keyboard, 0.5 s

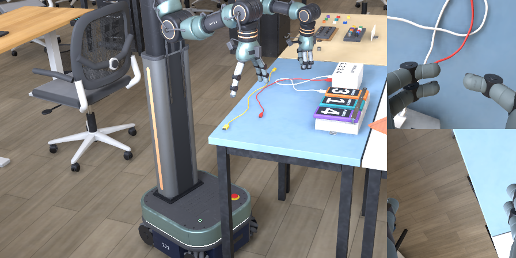R 130 606 1487, 0 100 0, 70 0 71, 126, tips 0 -75 146, 12 74 147, -12 74 147. L 409 765 2049, -6 99 13, -12 -14 98, 24, tips 0 21 130, 12 -20 131, -12 -20 130. Base. Camera 839, -3 45 89, 100 7 0

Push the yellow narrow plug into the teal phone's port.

L> a41 f8 w68 k3 q20 l2 x1
